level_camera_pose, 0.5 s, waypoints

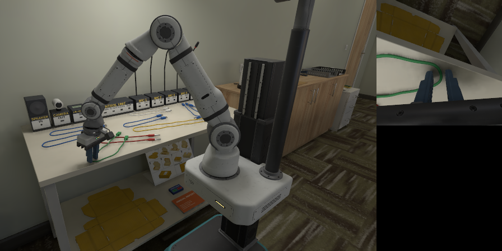R -373 482 787, -17 98 7, -40 0 -92, 20. Base. Camera 1301, 1 38 92, 100 -3 0
R407621447483598507460500408020 B500500500

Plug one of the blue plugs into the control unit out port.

R409606446483598507460500408020
